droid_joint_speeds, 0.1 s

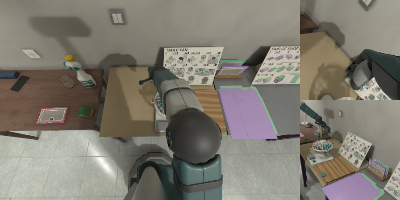R joints -98 47 82 13 0, -50 678 237, 0 0 -100, -14 99 0, 0, tips 21 44 81, 18 48 125, 6 44 74. Torso joints 715. Base. Head 90 65. Camera -60 235 884, 0 42 -91, 100 0 0

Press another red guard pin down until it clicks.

[-0.02, -0.31, 0.67, -0.35, -0.02, 1.00, 0.000, 0.000, 0.000, 0.000, 0.000, 0.000, 0.000, 0.000, 0.000, 0.000, 0.000, 0.000, 0.00, 0.00, 0.00]
